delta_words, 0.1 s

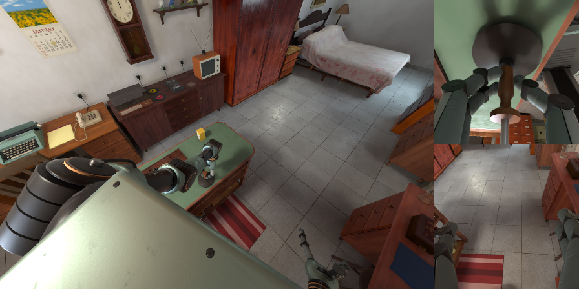R 375 663 29, 58 50 64, 73 3 -68, 126, tips 0 -75 146, 12 74 147, -12 74 147. L -84 845 418, -26 93 -28, 73 0 -69, 13, tips 0 17 147, 12 -14 147, -12 -13 147. Base. Head 30 52. Camera 907, -1 78 62, 100 1 0

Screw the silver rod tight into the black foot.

R right 0 L right 1 near 1 cw 9 close 13t500496498i500501499m500503499 B500500500
